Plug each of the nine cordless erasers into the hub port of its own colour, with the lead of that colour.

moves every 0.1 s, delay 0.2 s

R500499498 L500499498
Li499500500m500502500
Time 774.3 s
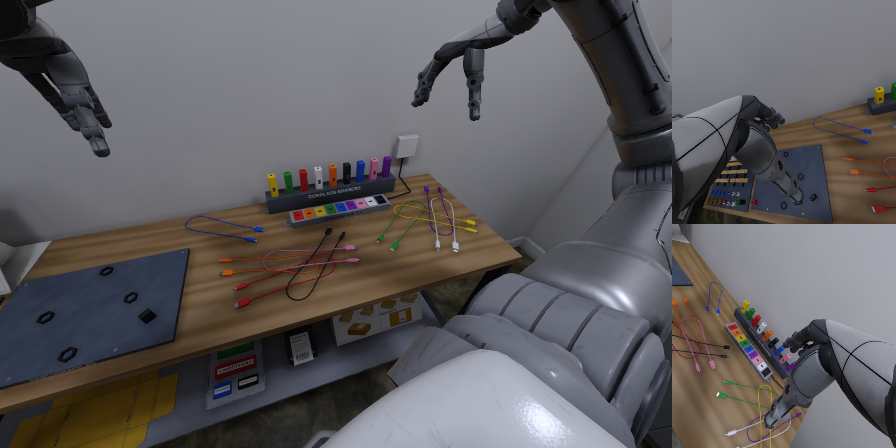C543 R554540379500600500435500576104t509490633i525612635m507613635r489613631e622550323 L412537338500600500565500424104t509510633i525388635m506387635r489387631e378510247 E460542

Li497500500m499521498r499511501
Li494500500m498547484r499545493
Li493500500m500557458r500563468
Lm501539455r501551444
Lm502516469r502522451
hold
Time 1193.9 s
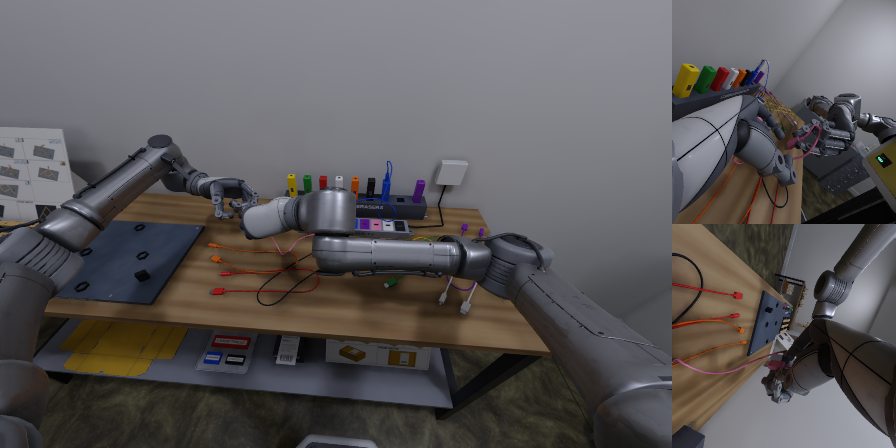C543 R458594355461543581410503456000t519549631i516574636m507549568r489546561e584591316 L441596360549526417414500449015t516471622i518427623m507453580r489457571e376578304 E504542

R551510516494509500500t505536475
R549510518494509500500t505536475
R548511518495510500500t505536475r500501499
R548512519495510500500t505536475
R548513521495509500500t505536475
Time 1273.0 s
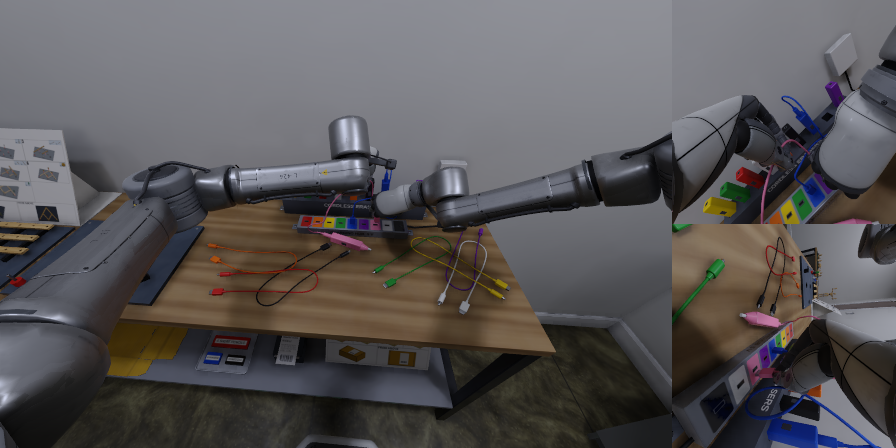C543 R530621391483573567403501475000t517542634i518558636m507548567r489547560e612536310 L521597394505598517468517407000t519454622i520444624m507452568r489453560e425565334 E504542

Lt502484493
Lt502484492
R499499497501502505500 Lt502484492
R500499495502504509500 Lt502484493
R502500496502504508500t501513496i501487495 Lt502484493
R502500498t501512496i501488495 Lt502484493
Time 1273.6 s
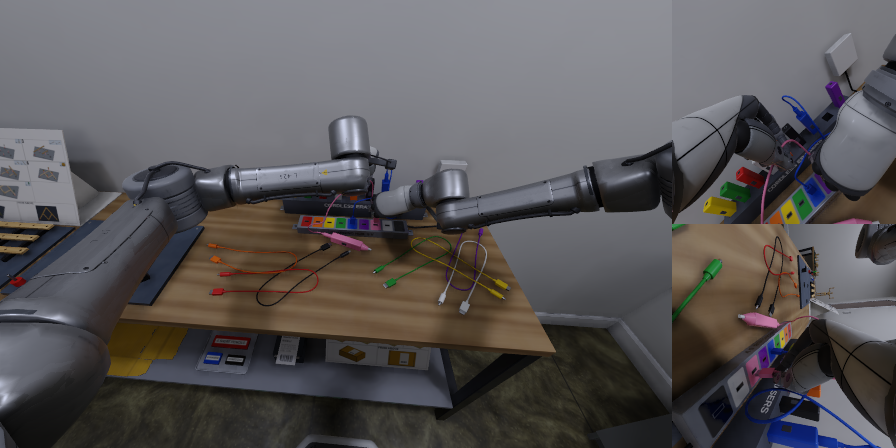C543 R530621391481571568403495477000t517542634i518558636m507548567r489547560e617543308 L521597394505598517468517407000t519454622i520444624m507452568r489453560e426565334 E504542

Rt501511497i502488496 Lt502484493
Rt501511496 Lt502484493
Rt501511496 Lt502484493
Rt501512496 Lt502484493
Lt502484493
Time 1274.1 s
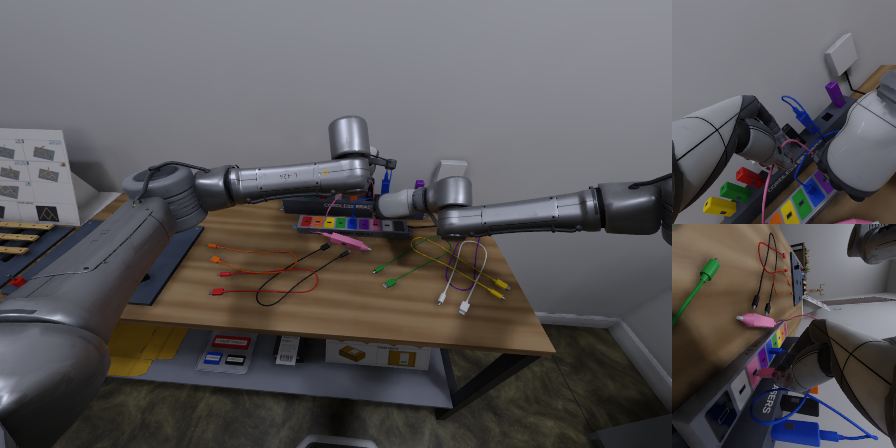C543 R530621391480569569403492479000t517541635i518557636m507548567r489547560e620548306 L521597394505598517468517407000t519454622i520444624m507452568r489453560e426565334 E504542

Lt502484493
Lt502484493
R499500497 Lt502484493
R500500496 Lt502484493
Lt502484492
R500500498 Lt502484492
R499501498 Lt502484493
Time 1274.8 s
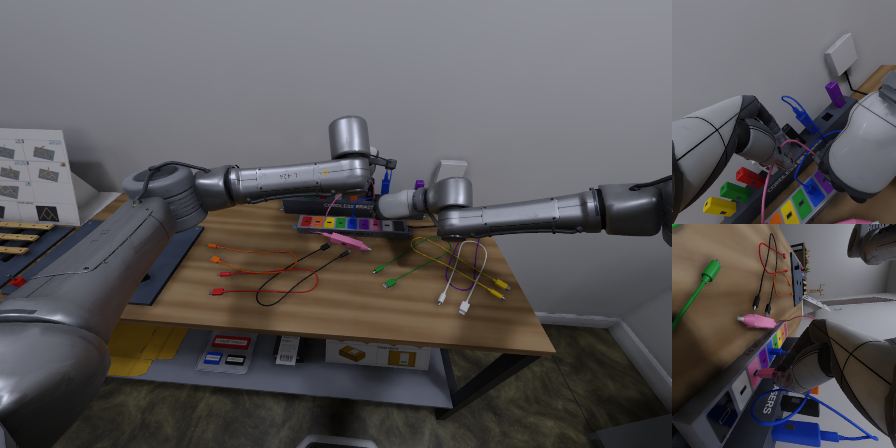C543 R531621390480569569403492479000t517541635i518557636m507548567r489547560e620548305 L521597394505598517468517407000t519454622i520444624m507452568r489453560e425565334 E504542

R499502498 Lt502484493
R499502499 Lt502484493
R499503499 Lt502484493
Rt501515495i502486495 Lt502484493
Rt502517494i503484493 Lt502484493
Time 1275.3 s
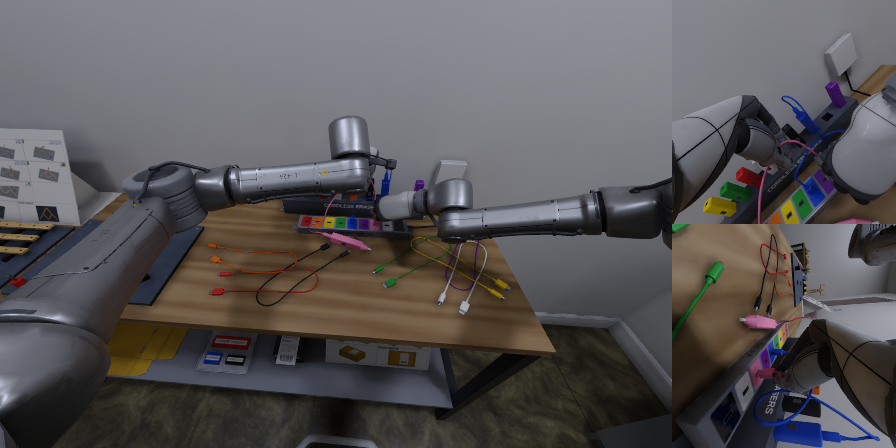C543 R531622390480569569403492479000t517541635i518557636m507548567r489547560e620549305 L521597395505598517468517407000t519454622i520444624m507452568r489453560e425565334 E504542

Rt502519493i503482492 Lt502484493
Rt502521492i504480491 Lt502484493
Rt502523491i504478490 Lt502484493
Rt503524490i505477489 Lt502484493
Rt503524490 Lt502484493
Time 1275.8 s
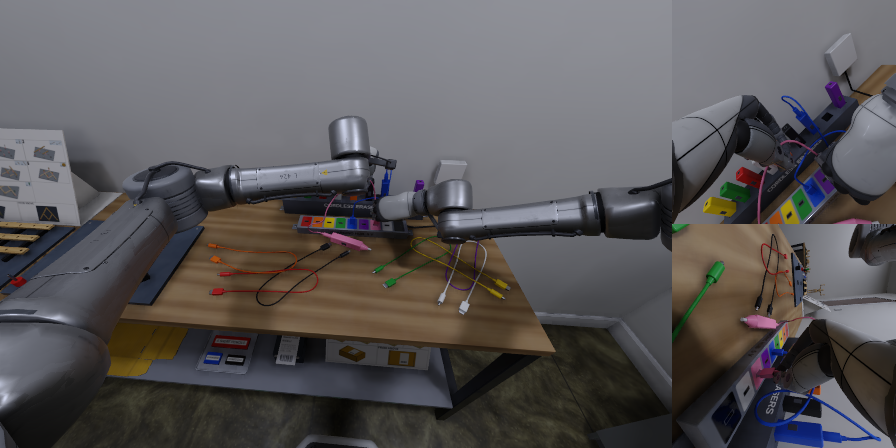C543 R531622390480569569403492479000t517542634i518557636m507548567r489547560e621549305 L521597395505598517468517407000t519454622i520444624m507452568r489453560e425565334 E504542

Rt502523491 Lt502484492
Rt502522491i504478490 Lt502484492
Rt502522491 Lt502484493
Rt502522491 Lt502484493
Rt501518492 Lt502484493
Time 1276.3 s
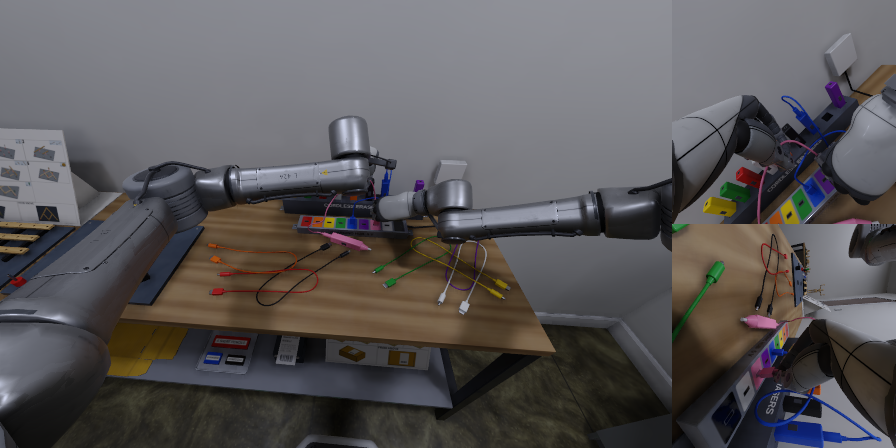C543 R531622390480569569403492479000t518547633i519552634m507548567r489547560e620550305 L521597395505598517468517407000t519454622i520444624m507452568r489453560e426565334 E504542

Rt502518492 Lt502484493
Rt502518492 Lt502484493
Rt502518492 Lt502484493
Rt502518492 Lt502484493
Rt502518492 Lt502484493
Rt502518492 Lt502484493
Rt502518492 Lt502484493
Rt502518492 Lt502484493
Rt502518492 Lt502484492
Rt502518492 Lt502484492
Rt502518492 Lt502484493
Rt502518492 Lt502484493
Rt502518492 Lt502484493
Rt502518492 Lt502484493
Rt502518492 Lt502484493
Rt502518492 Lt502484493
Rt502518492 Lt502484493
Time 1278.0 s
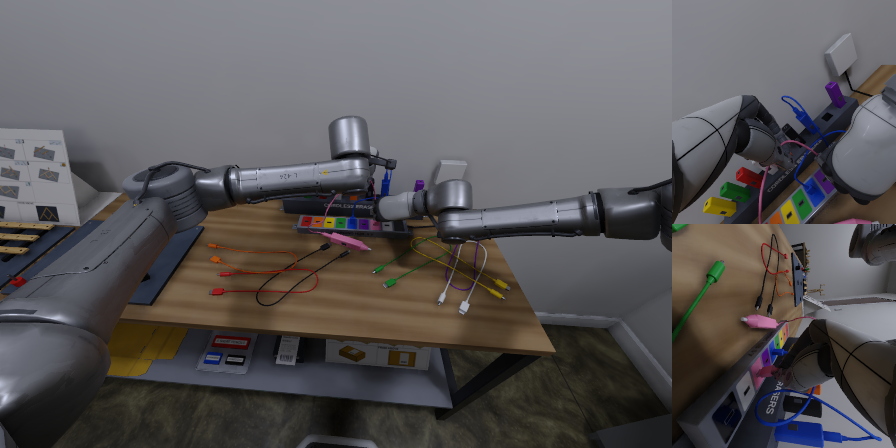C543 R531622390480569569403492479000t518547633i519552634m507548567r489547560e621550305 L521597395505598517468517407000t519454622i520444624m507452568r489453560e425565334 E504542

Rt502518492 Lt502484493
Rt502518492 Lt502484493
Rt502518492 Lt502484493
Rt502518492 Lt502484493
Rt502518492 Lt502484493
Rt502518492 Lt502484492
Rt502518492 Lt502484492
Rt502518492 Lt502484493
Rt502518492 Lt502484493
Rt502518492 Lt502484493
Rt501518492 Lt502484493
Rt501518492 Lt502484493
Rt501518492 Lt502484493
Rt501518492 Lt502484493
Rt501518492 Lt502484493
Rt501518492 Lt502484493
Rt501518492 Lt502484493
Rt501518492 Lt502484493
Rt501518492 Lt502484492
Rt501518492 Lt502484492
Rt501518492 Lt502484493
Rt501518492 Lt502484493
Rt501518492 Lt502484493
Rt501518492 Lt502484493
Rt501518492 Lt502484493
Rt501518492 Lt502484493
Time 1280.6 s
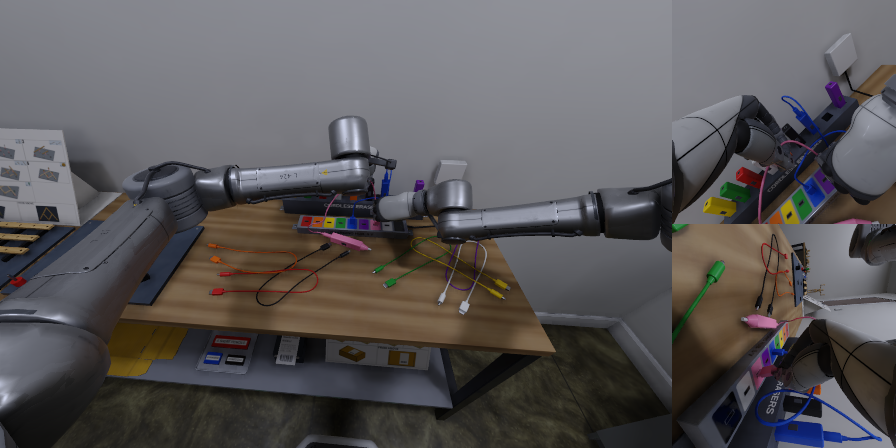C543 R531622390480569569403492479000t518548633i519552634m507548567r489547560e621550305 L521597395505598517468517407000t519454622i520444624m507452568r489453560e425565334 E504542

Rt501518492 Lt502484493
Rt501518493 Lt502484493
Rt501518493 Lt502484493
Rt501518492 Lt502484493
Rt501517492 Lt502484493
Rt501517492 Lt502484492
Rt501517493i503480491 Lt502484492
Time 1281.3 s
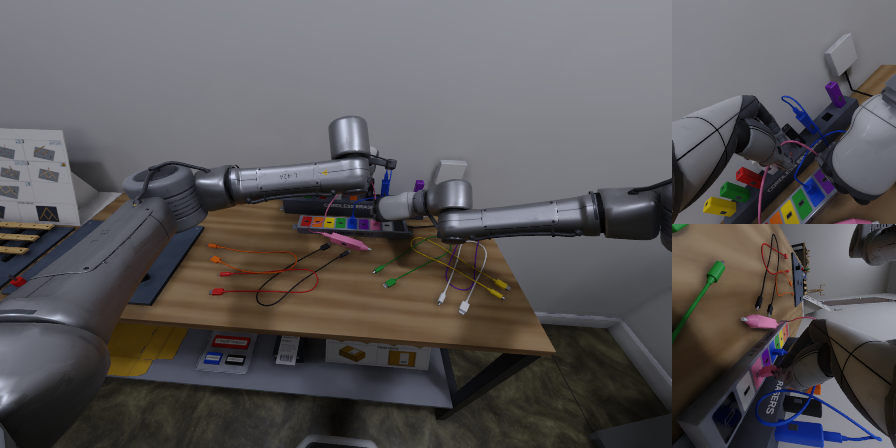C543 R531622390480569569403492479000t518547633i519555635m507548567r489547560e621550305 L521597395505598517468517407000t519454622i520444624m507452568r489453560e425565334 E504542

Rt501515494i502482492m500500501r500499501 Lt502484493
Rt500507497i501490495m500499504r500498504 Lt502484493
Rt499496500i499501498m500500508r500499507 Lt502484493
Rt498490501i497508500m500499511r500498509 Lt502484493
Ri498508500m500499509r500498507 Lt502484493
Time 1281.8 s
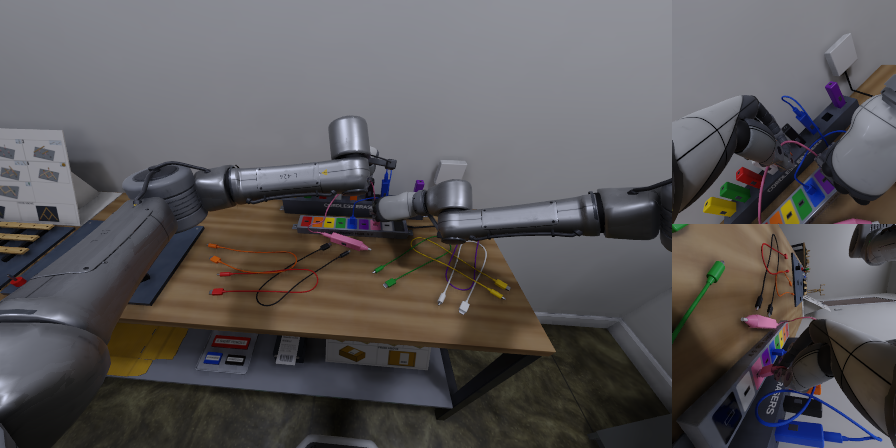C543 R531622390480569569403492479000t518545633i519557635m507548571r489545564e621550305 L521597395505598517468517407000t519454622i520444624m507452568r489453560e426565334 E504542

Rt499493501m500500508 Lt502484493
Ri498503500 Lt502484493
Rm499501504r500500501 Lt502484493
Lt502484493
Rm499500501 Lt502484493
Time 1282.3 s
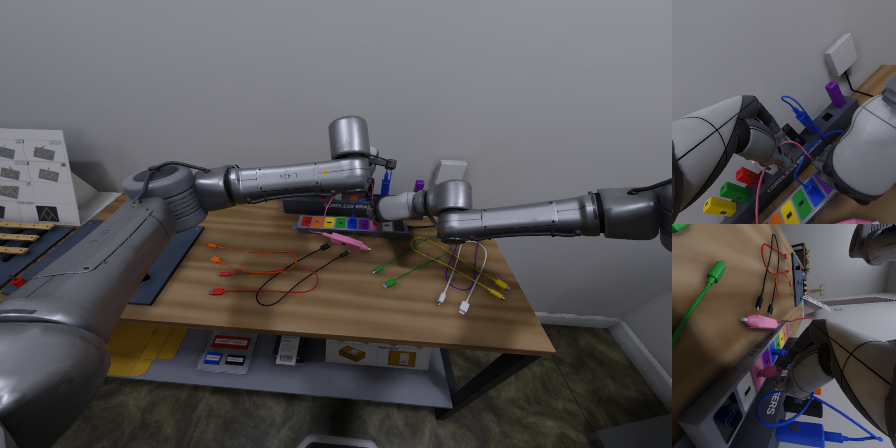C543 R531622390480569569403492479005t516536634i517567636m507547583r489543571e620550305 L521597394505598517468517407000t519454622i520444624m507452568r489453560e425565334 E504542

R498500498501501500500i500499500 Lt502484493
R497501496505503499500m500500499 Lt502484493
R498501494509505499500i500498500 Lt502484493
R501501493511507499500m501500499 Lt502484493
R501500493512507499500m501500499 Lt502484493
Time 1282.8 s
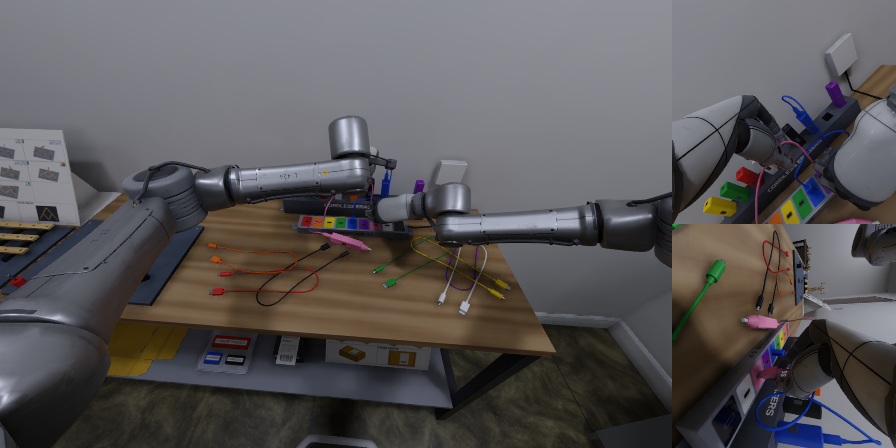C543 R530623389483566574402494482005t516536634i517566636m506547582r489543571e624561301 L521597394505598517468517407000t519454622i520444624m507452568r489453560e426565334 E504542

R500501494513507498500 Lt502484492
R499500495512507499500m500500499 Lt502484492
Lt502484493
R499499498503502500500 Lt502484493
Lt502484493
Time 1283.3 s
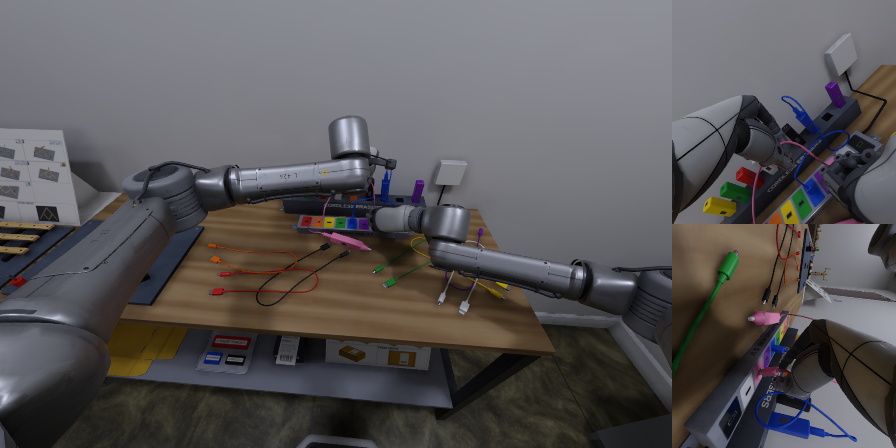C543 R531623387492552585400498492004t516536634i517565636m507547580r489543571e626587291 L521597395505598517468517407000t519454622i520444624m507452568r489453560e425565334 E504542

R499500499 Lt502484493
Lt502484493
Lt502484493
R499498499 Lt502484493
R500498500 Lt502484493
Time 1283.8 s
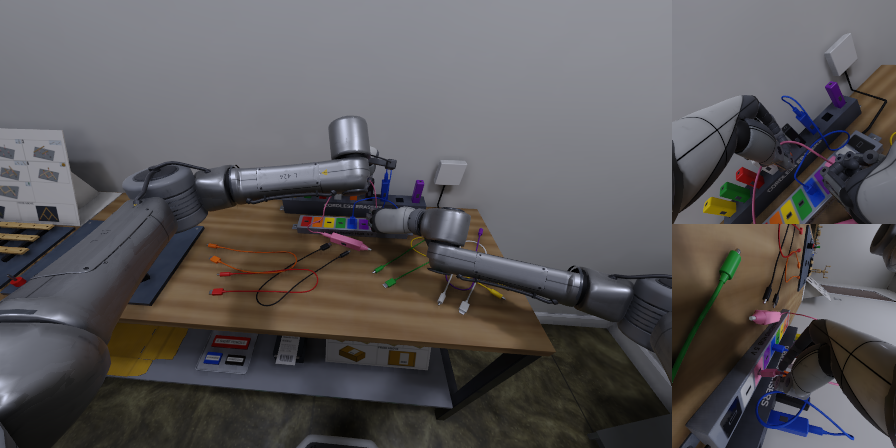C543 R531623387493551586400498493004t516536634i517565636m507547580r489543571e626588291 L521597395505598517468517407000t519454622i520444624m507452568r489453560e425565334 E504542

Lt502484493
Lt502484493
Lt502484493
Lt502484493
R498499499500504501500 Lt502484493
R496499499499510503500 Lt502484493
R495500499498515505500 Lt502484492
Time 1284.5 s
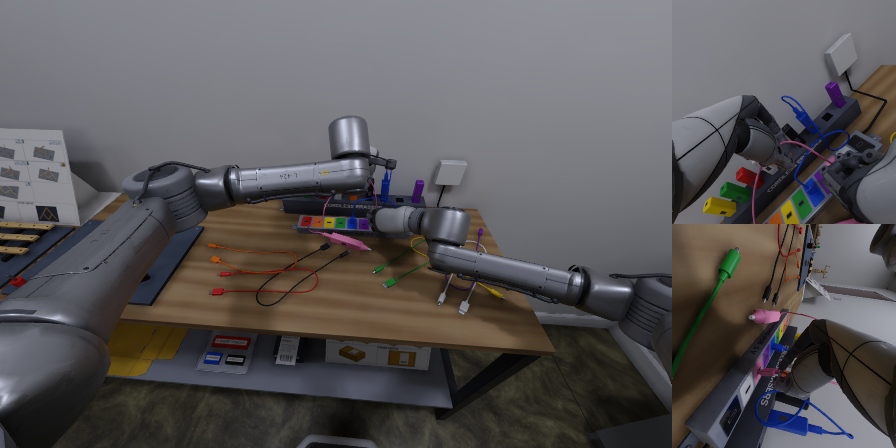C543 R531622387493551586400498493004t516536634i517565636m507547580r489543571e625589291 L521597395505598517468517407000t519454622i520444624m507452568r489453560e425565334 E504542

R496499500498517505500 Lt502484492
R496499500498517505500 Lt502484493
R496499500499516505500 Lt502484493
R496499500499516505500 Lt502484493
R496499500499517505500 Lt502484493
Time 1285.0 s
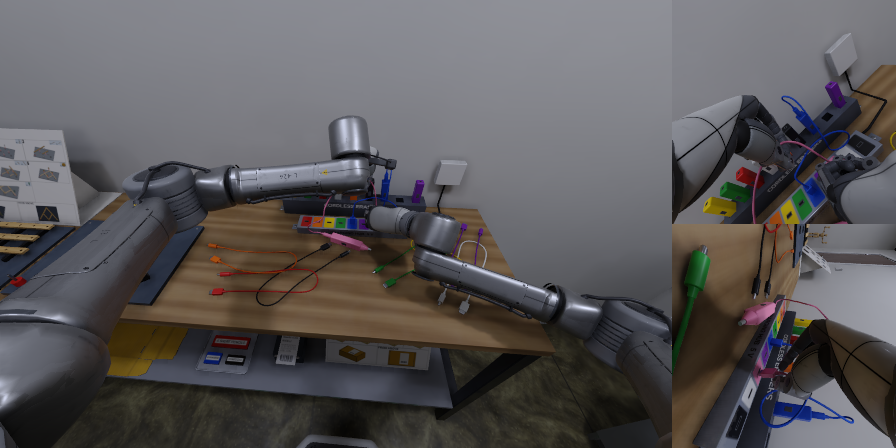C543 R530623388512555582403489522004t516536634i517565636m507547580r489543571e616606288 L521597395505598517468517407000t519454622i520444624m507452568r489453560e426565334 E504542

R497499499499512504500 Lt502484493
R498499499500506501500 Lt502484493
Lt502484493
Lt502484493
R500499499500500500500i500499500 Lt502484493
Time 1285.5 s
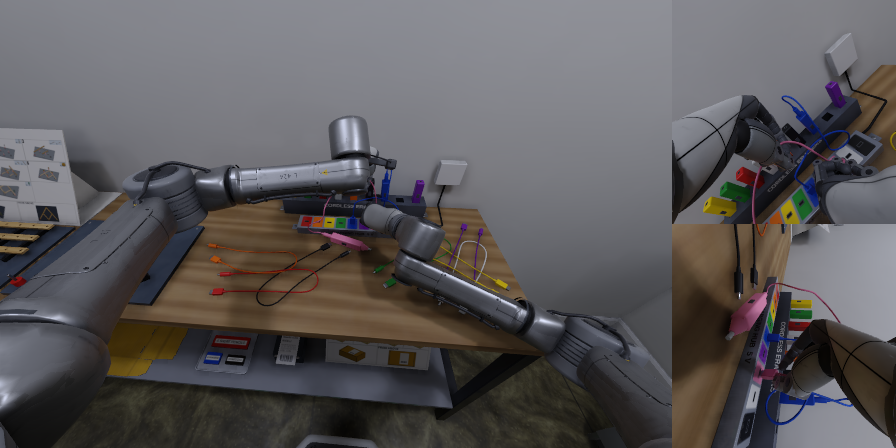C543 R530623388523557579409485538004t516536634i517565636m507547580r489543571e609614287 L521597395505598517468517407000t519454622i520444624m507452568r489453560e426565334 E504542

Rt501503500i501495500 Lt502484493
R500499498t501504500i501494500 Lt502484493
Rt501504500i501494500 Lt502484493
Rt500504500 Lt502484493
Rt500501500i500496499 Lt502484492
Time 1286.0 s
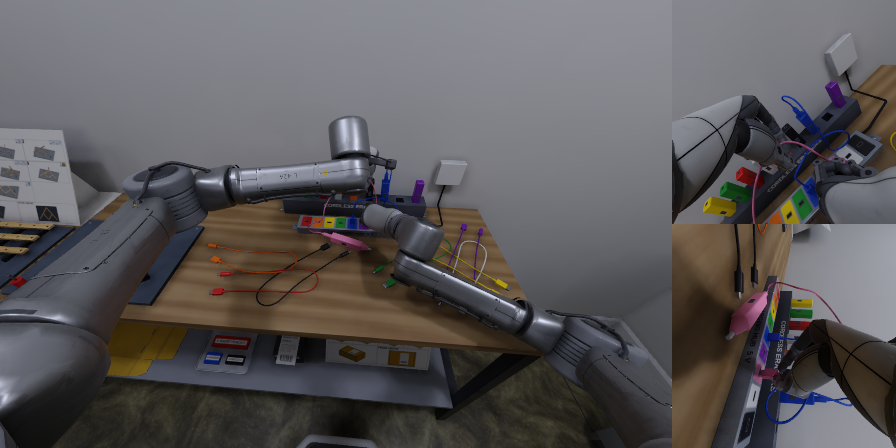C543 R530623387523557579409485538000t517538634i517561636m507547580r489543571e609614287 L521597395505598517468517407000t519454622i520444624m507452568r489453560e426565334 E504542

Rt500507498i501490497m500500498r500500498 Lt502484492
Rt501509497i502488496m500500496r500500497 Lt502484493
Rt501508498i502490497r500500497 Lt502484493
Rt501508498m500500497r500500497 Lt502484493
Rt501508498m500500497r500500497 Lt502484493
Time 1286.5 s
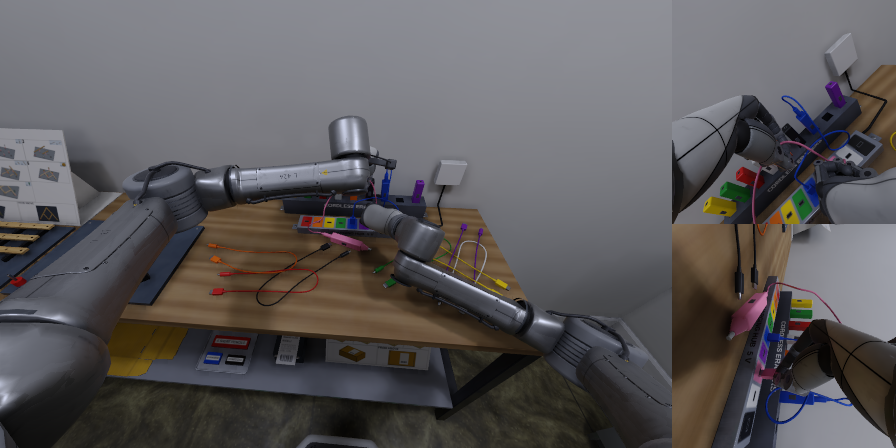C543 R530623387523557579409485538000t517540634i518558636m507547577r489543569e609614287 L521597395505598517468517407000t519454622i520444624m507452568r489453560e426565334 E504542

Rm500500497r500500497 Lt502484493
Ri501490497m500500497r500501497 Lt502484493
Rt501510497i502488496m500500497r500501497 Lt502484493
R500498500497496499500t501513496i502486495m500500497r500501497 Lt502484493
R500496501494492497500t502516495i503484494m500500497r500501497 Lt502484493
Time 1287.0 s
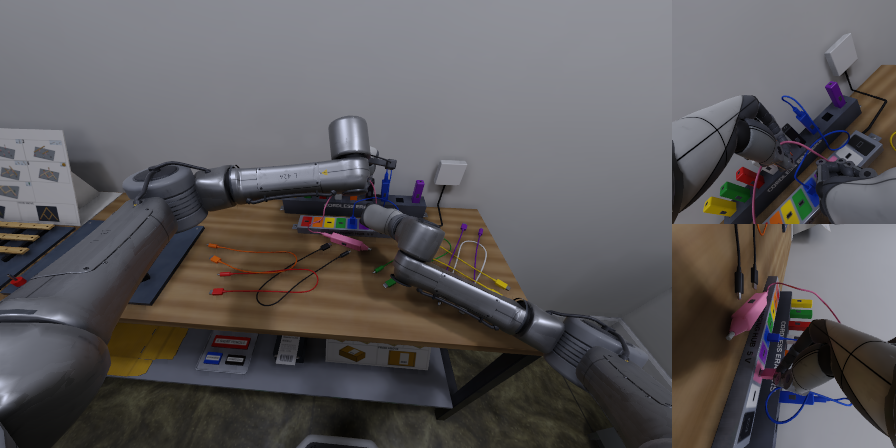C543 R530623387523557579409485538000t517540635i518557636m507547573r489544564e609614287 L521597395505598517468517407000t519454622i520444624m507452568r489453560e426565334 E504542

R500495502492489496500t502517494i503483493m500501497 Lt502484493
R500495502491488496500t502519493i503481492r500501499 Lt502484493
R500496502490488496500t502519493r500501499 Lt502484493
R500496502490488496500t502519493 Lt502484493
R500496502490488496500t502518493i500481492 Lt502484493
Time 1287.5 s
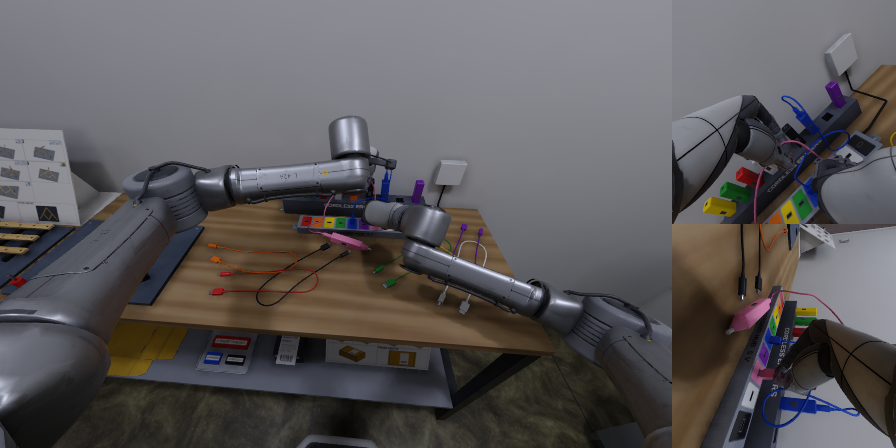C543 R530622388515565575403494524000t517541634i520556636m507548568r489546561e616597294 L521597395505598517468517407000t519454622i520444624m507452568r489453560e426565334 E504542

R500496502491488496500t502518493 Lt502484493
R500496502493491497500t502518493 Lt502484493
Rt502519493 Lt502484493
Rt502518494i500483493 Lt502484493
Rt501513496i499488495m500500499 Lt502484493
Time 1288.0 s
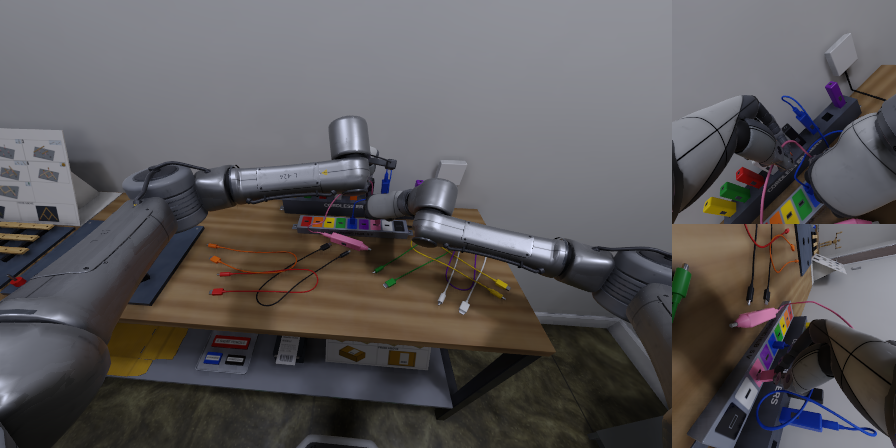C543 R530621389506574567400502507000t517540634i521555636m507548568r489546560e619580301 L521597394505598517468517407000t519454622i520444624m507452568r489453560e426565334 E504542

Rt501509498i499491497 Lt502484493
R500498499500502502500t501509497i499491497m500500501 Lt502484493
R500498499501506506500t501510497m500500501 Lt502484493
R500499499501508509500t501511497r500500501 Lt502484493
R500499499501508510500t502513496i502490496 Lt502484493
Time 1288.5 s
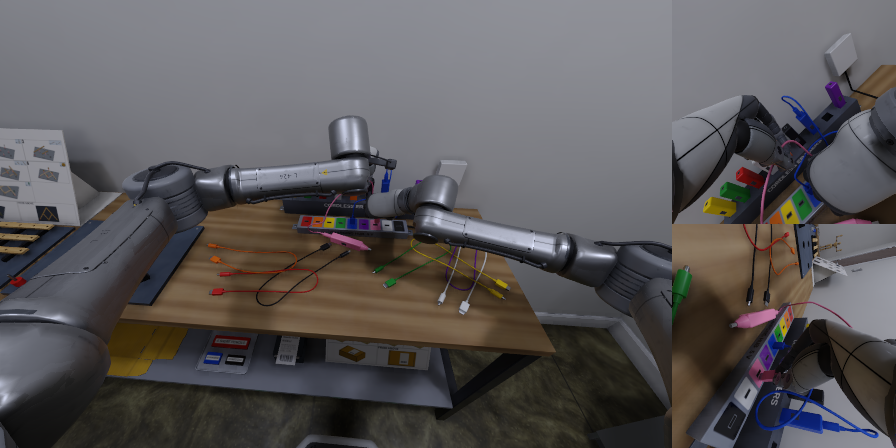C543 R530621389506575566400500509000t517539635i518555636m507548568r489546560e620582300 L521597394505598517468517407000t519454622i520444624m507452568r489453560e426565334 E504542

R499498500502508510500t501512497i501491497 Lt502484493
R499499499502509509500t502513497i502490497 Lt502484493
R500499499501506506500t502515496i502489496 Lt502484493
R499499499501503503500t502515496r500500499 Lt502484493
Rt501512496i501489496 Lt502484493
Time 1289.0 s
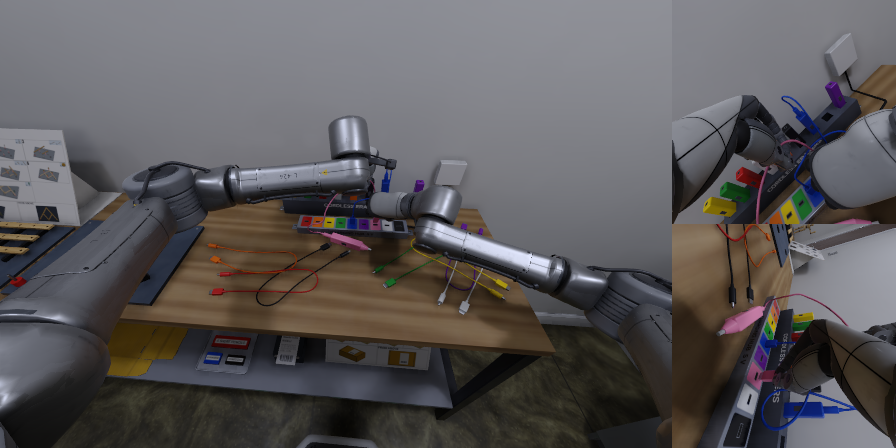C543 R530621389503574567404484523000t517539635i518556636m507548568r489546561e618594294 L521597394505598517468517407000t519454622i520444624m507452568r489453560e425565334 E504542

Rt501512497 Lt502484493
Rt501512497 Lt502484493
Rt501512496r500500501 Lt502484493
R501500497 Lt502484493
R502500494 Lt502484493
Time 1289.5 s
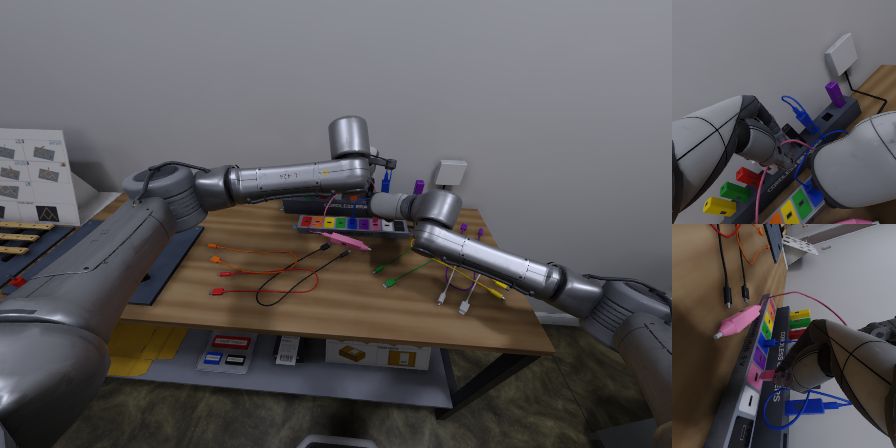C543 R530621390503574567405482524000t517540635i518557636m507548568r489546560e618595294 L521597395505598517468517407000t519454622i520444624m507452568r489453560e426565334 E504542

R502501494 Lt502484492
R501501496 Lt502484492
R500502498 Lt502484493
R499502499 Lt502484493
R498503501t501513497i502488496 Lt502484493
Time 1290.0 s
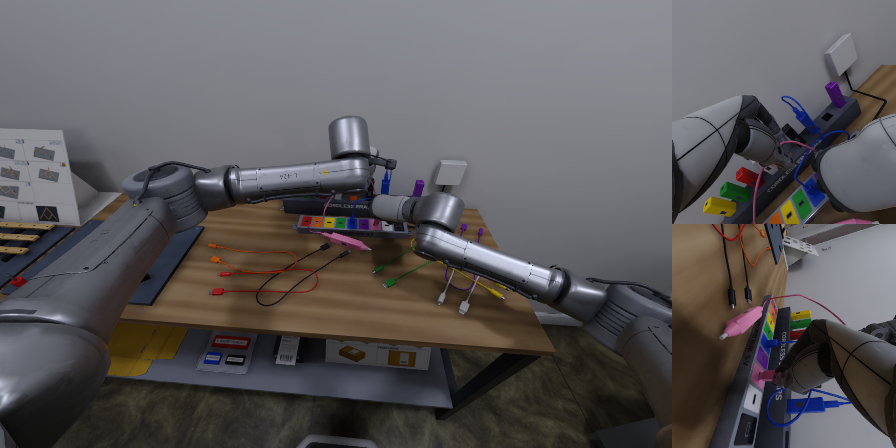C543 R531621388503574567405482524000t517540635i518556636m507548568r489546561e619596293 L521597395505598517468517407000t519454622i520444624m507452568r489453560e425565334 E504542

R496502504t501512497i502489496 Lt502484493
R497502504t501513496i502487495 Lt502484493
Rt502515495i503486495r500500499 Lt502484493
R499503501t502519494i503484494 Lt502484493
Rt503521493i503482493 Lt502484493
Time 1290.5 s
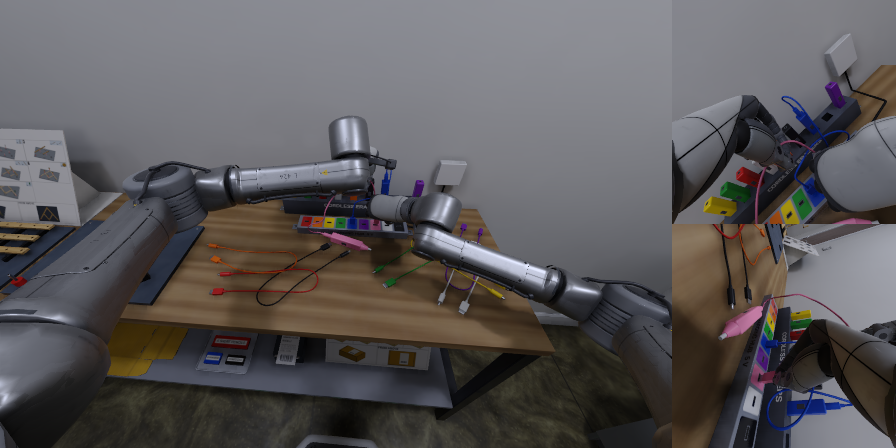C543 R530622389503574568405482524000t517539636i518555635m507548568r489546561e618596294 L521597395505598517468517407000t519454622i520444624m507452568r489453560e426565334 E504542

Rt503522493i502481492m500500499 Lt502484493
Rt503523492i502481491 Lt502484493
Rt503523492 Lt502484493
Rt503523492 Lt502484493
R500500499t503523492 Lt502484493
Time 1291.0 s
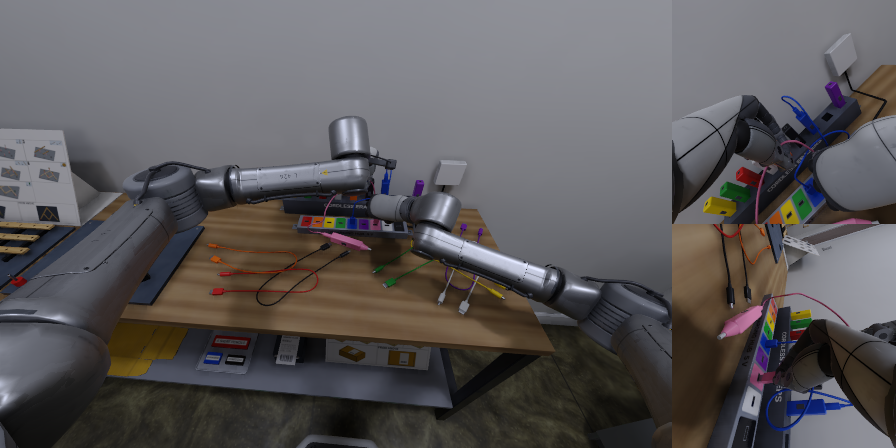C543 R530622390503574568405482524000t517540636i518554635m507548568r489546560e618596294 L521597395505598517468517407000t519454622i520444624m507452568r489453560e426565334 E504542

R500498499t503523492 Lt502484493
R499497497t503522492 Lt502484493
R498497494t502520493i503483493 Lt502484493
Rt502514496i502488496 Lt502484493
R500499497t502513496i502489496 Lt502484493
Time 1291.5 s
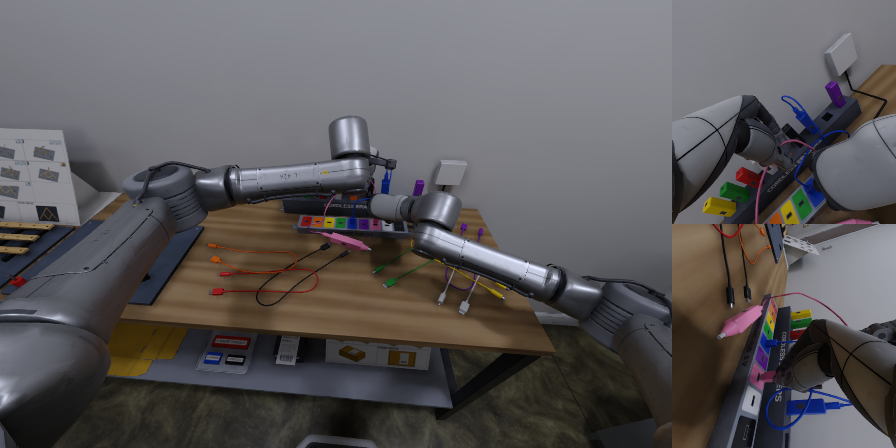C543 R530621388503574567405482524000t517541635i518554635m507548567r489546560e618596293 L521597395505598516468517407000t519454622i520444624m507452568r489453560e426565334 E504542

R500501499t501512496m500500501 Lt502484493
R499502499t501512496r500500501 Lt502484493
R499502499t501511496i501490496 Lt502484492
R499502499t501510497i501491497m500500501 Lt502484492
Rt501510497 Lt502484493
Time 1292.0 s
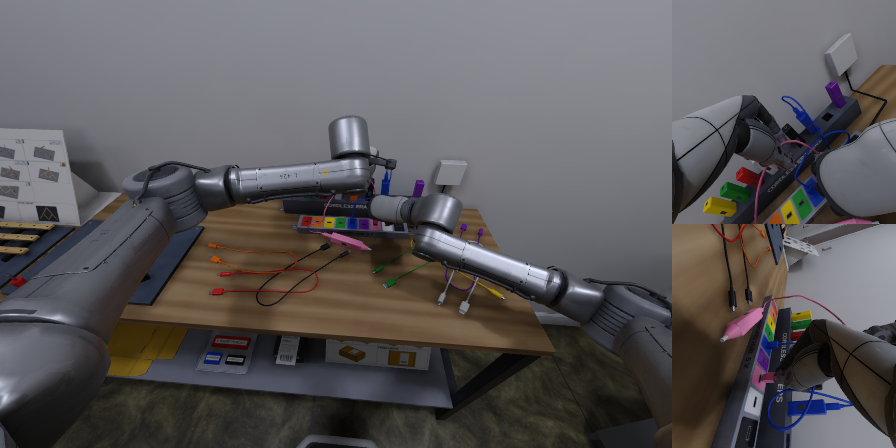C543 R530622388503574567405482524000t517543635i519553635m507548568r489546561e618597293 L521597395505598517468517407000t519454622i520444624m507452568r489453560e425565334 E504542

Rt501511497m500500501r500500501 Lt502484493
Rt501513496i501491497m500500501 Lt502484493
Rt501511497i501493498m500499502r500499501 Lt502484493
Rt501507498i500496499m500499503r500499502 Lt502484493
Rt501504499i500499500m500499505r500498504 Lt502484493
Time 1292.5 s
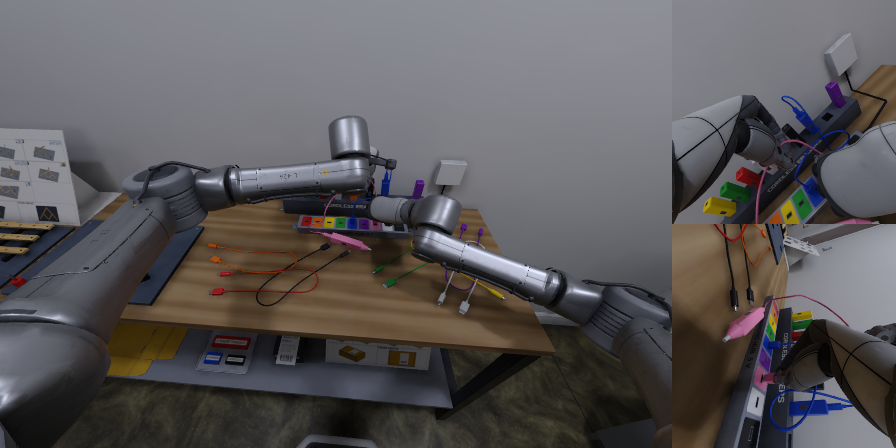C543 R530623388503574567405482524000t517543635i518554635m507548570r489546562e618597293 L521597395505598517468517407000t519454622i520444624m507452568r489453560e426565334 E504542

Rm500500505r500499505 Lt502484493
Rm500500504r500499504 Lt502484493
Rt501505498i501496499 Lt502484493
Rm499500500r500500499 Lt502484493
Rt501505498m500500499 Lt502484493
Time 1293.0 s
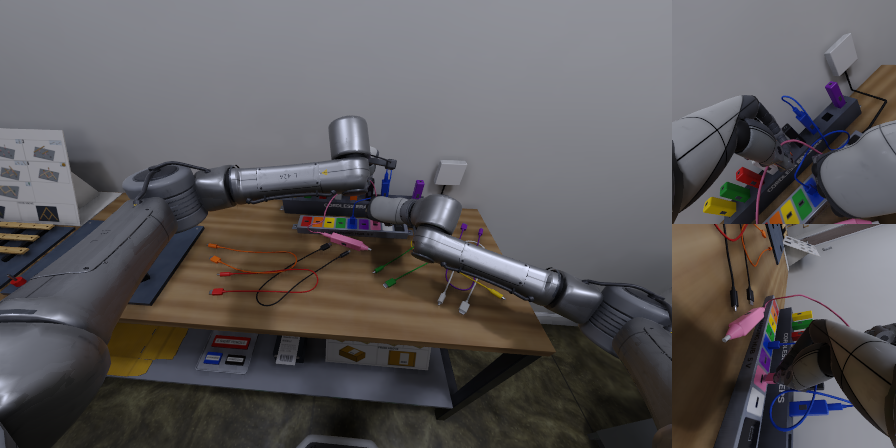C543 R530623388503574567405482524000t517543635i518556636m507547576r489544568e618597293 L521597395505598517468517407000t519454622i520444624m507452568r489453560e426565334 E504542

Rm500500498 Lt502484493
Lt502484493
Rt500500499i499502500m500500501r500500501 L498500503t502484493
Rt499491500i499512501m500500504r500500503 L497501508t502484493
Rt498487499i498518500m500500505r500499505 L497501510t502484493e502497501
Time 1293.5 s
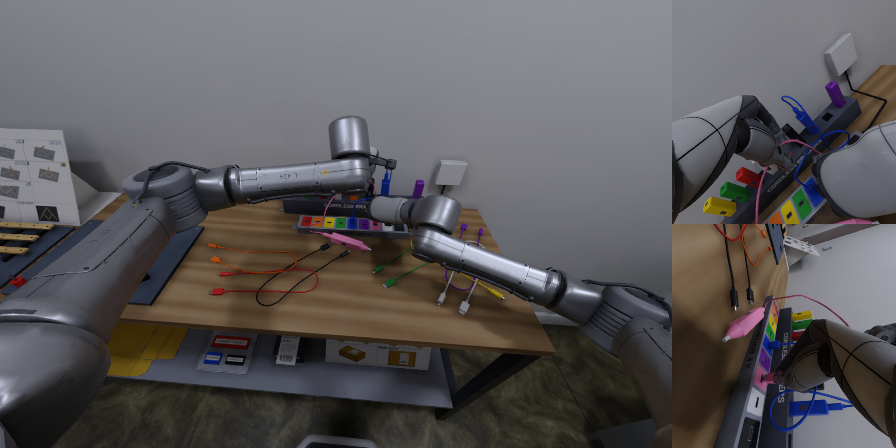C543 R530623388503574567405482524000t517542635i518555636m507547575r489544567e618597293 L521597395505598517467517407000t519454622i520444624m507452568r489453560e426565334 E504542

L497501510t502484492
Rt499494500 L496501510t502484492
L496501510t502484493
L496501510t502484493
L497501509t502484493
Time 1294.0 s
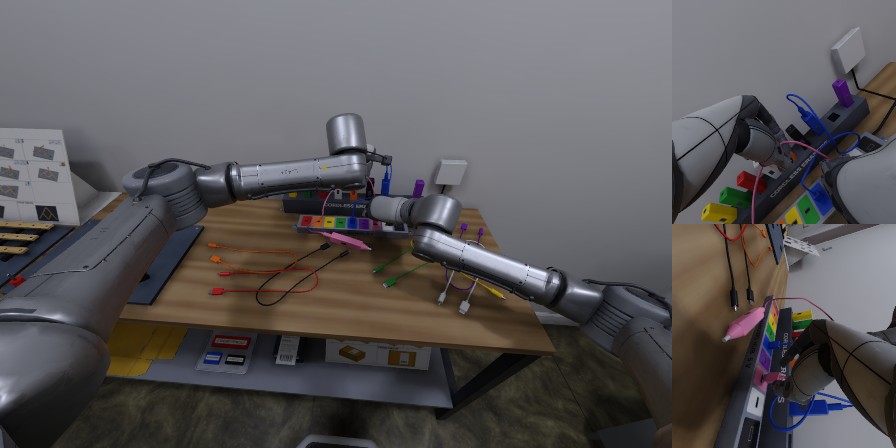C543 R530622388503574567405482524015t515529634i517573636m507547580r489543571e618597293 L519598401505599516467517407000t519454622i520444624m507452568r489453560e426564334 E504542

L498500505t502484493
Lt502484493
Lt502484493
Lt502484493
Lt502484493
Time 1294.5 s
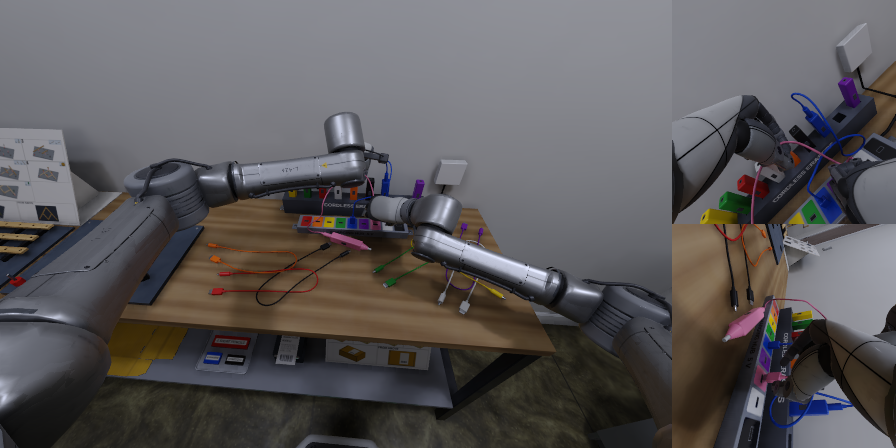C543 R530622388503574567405482524015t515529634i517573636m507547580r489543571e618597293 L519598403505598517467517407000t519454622i520444624m507452568r489453560e426564334 E504542

Rt500501500 Lt502484493
Lt502484493
Lt502484493
Lt502484493
Lt502484492
Lt502484492
Lt502484493
Lt502484493
Lt502484493
Lt502484493
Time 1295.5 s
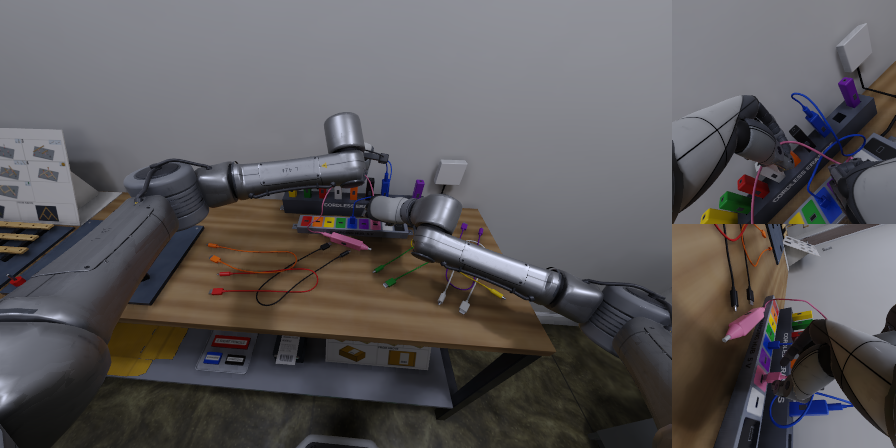C543 R530622388503574567405482524014t515530634i517573636m507547580r489543571e618597293 L519598403505598517468517407000t519454622i520444624m507452568r489453560e426564334 E504542

Lt502484493
Lt502484493
Lt502484493
Lt502484493
Lt502484493
Lt502484493
Lt502484493
Lt502484493
R499499500501500500500 Lt502484493
R499501501504499498500 Lt502484492
R500502501507498496500 Lt502484492
R500503501509498495500 Lt502484493
R499503502509498495500 Lt502484493
R499503502510498495500 Lt502484493
R499502502510498496500 Lt502484493
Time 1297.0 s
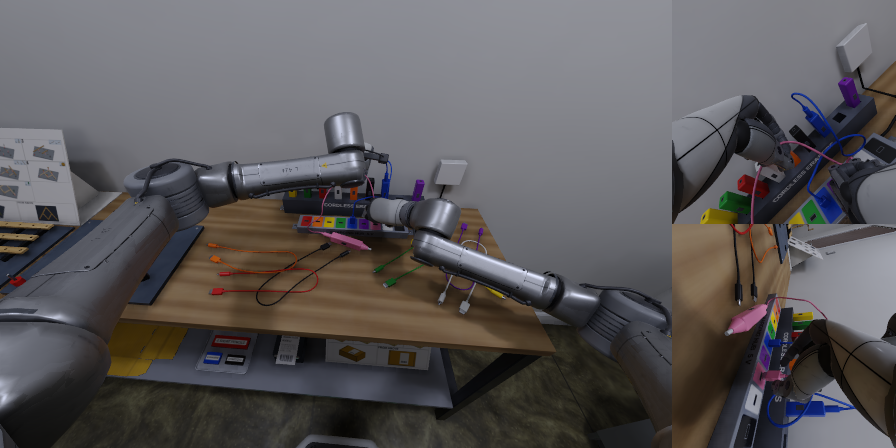C543 R530623389505567574403485520014t515530634i517573636m507547580r489543572e617600291 L519598403505598517468517407000t519454622i520444624m507452568r489453560e426564334 E504542

R500503502509499496500 Lt502484493
R499502502508499496500 Lt502484493
R499501501505499497500 Lt502484493
Lt502484493
R500499499 Lt502484493
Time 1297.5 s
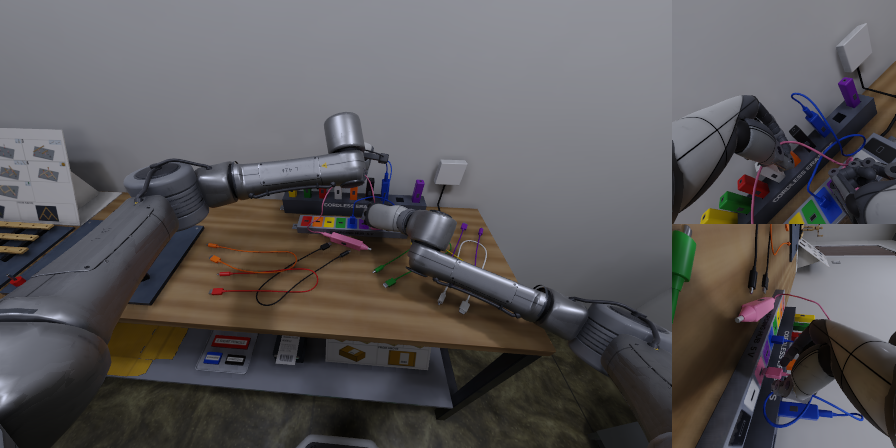C543 R530624391507555584402489516014t515530634i517573636m507547580r489543572e615606288 L519598403505598517468517407000t519454622i520444624m507452568r489453560e426564334 E504542

Lt502484493
Lt502484493
Lt502484493
Lt502484493
Lt502484492
Lt502484492
Lt502484493
Lt502484493
Lt502484493
Lt502484493
Lt502484493
Lt502484493
Lt502484493
Lt502484493
Lt502484493
Lt502484493
Lt502484493
Lt502484493
Lt502484493
Lt502484493
Lt502484492
Lt502484492
Lt502484493
Lt502484493
Lt502484493
Lt502484493
Lt502484493
Lt502484493
Lt502484493
Lt502484493
Lt502484493
Lt502484493
Lt502484493
Rt500502500i499499500 Lt502484493
Rt501505500i500496500 Lt502484493
Ri500496500 Lt502484493
Rt501504500i501495500 Lt502484493
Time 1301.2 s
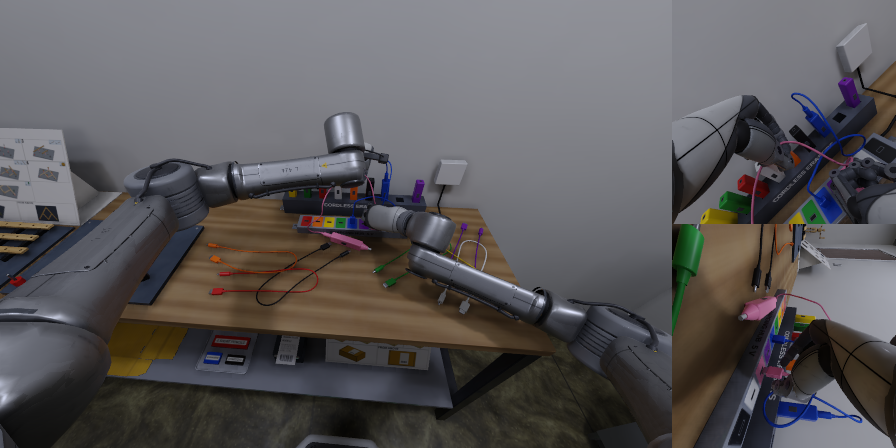C543 R530624391507554584402490515010t516533634i516570636m507547580r489543572e616606288 L519598403505598517468517407000t519454622i520444624m507452568r489453560e426564334 E504542

Rt500504500i500495500 Lt502484492
R499499499t500504500i500495500 Lt502484492
Rt500500499i500499500 Lt502484493
Rt502511496i502488496m500500499r500501498 Lt502484493
Rt504522492i504478491m500500496r500500497 Lt502484493
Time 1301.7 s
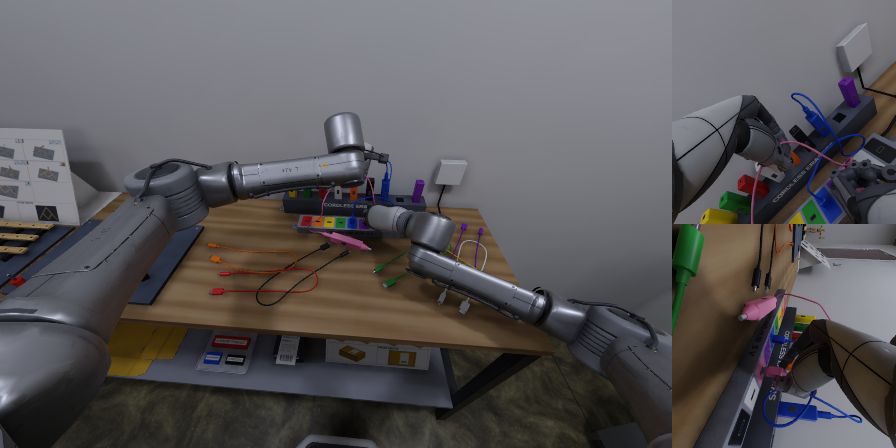C543 R530624391507554584402490515005t516536635i517567636m507547580r489543572e615606288 L519598403505598517468517407000t519454622i520444624m507452568r489453560e426564334 E504542

Rt503530487i505471486r500500497 Lt502484493
Rt503530488i505472487m500500497r500500497 Lt502484493
Rt503529488m500500497r500500497 Lt502484493
Rt503529488m500500497r500500497 Lt502484493
Rt503529487m500500497r500501497 Lt502484493
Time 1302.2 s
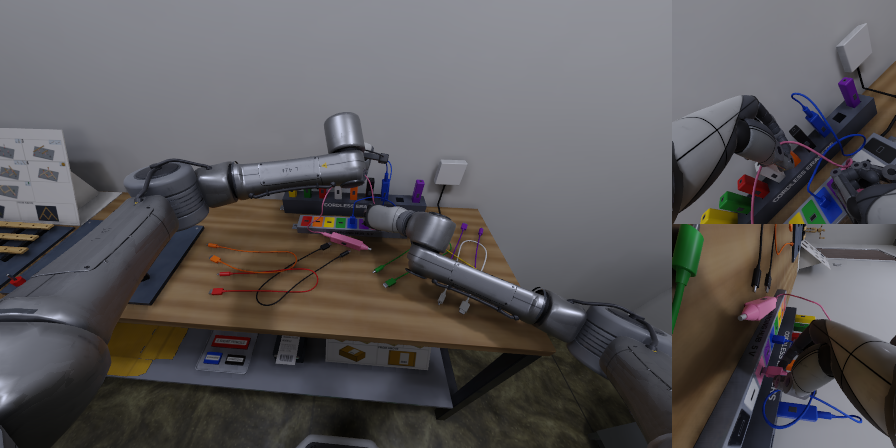C543 R530624391507554584402489515002t516537634i518564635m507547575r489544567e615606288 L519598403505598517468517407000t519454622i520444624m507452568r489453560e426564334 E504542

Rt503529487m500500497r500501497 Lt502484493
Rt503529487m500500497r500501497 Lt502484493
Rt503529488m500500497r500501497 Lt502484493
Rt503529488m500500497 Lt502484493
Rt503529488m500501498r500501498 Lt502484493
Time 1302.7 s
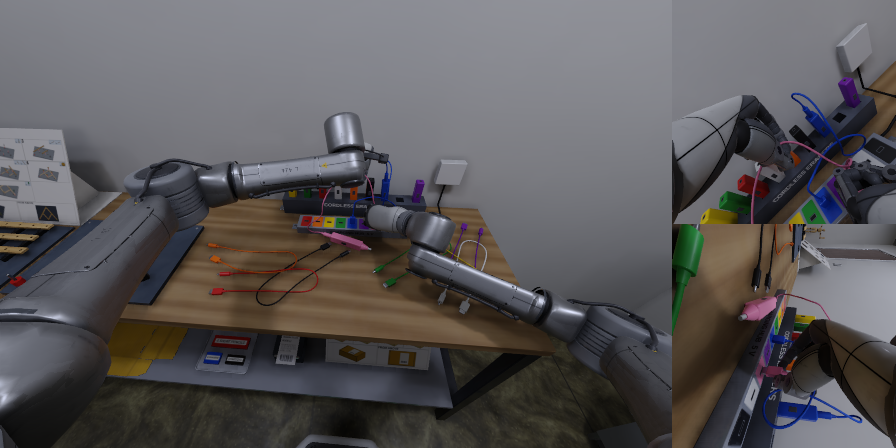C543 R530624391507554584402490515002t516538634i518564635m507547570r489545562e615606288 L519598403505598517468517407000t519454622i520444624m507452568r489453560e426564334 E504542

Rt503529487m500501498r500501499 Lt502484493
Rt503529487 Lt502484493
Rt504529487 Lt502484493
Rt504529487 Lt502484493
Rt504529488 Lt502484493
R499498500t504529488 Lt502484493
R500496500497498499500t504529488 Lt502484493
R500495500494497499500t504529487 Lt502484493
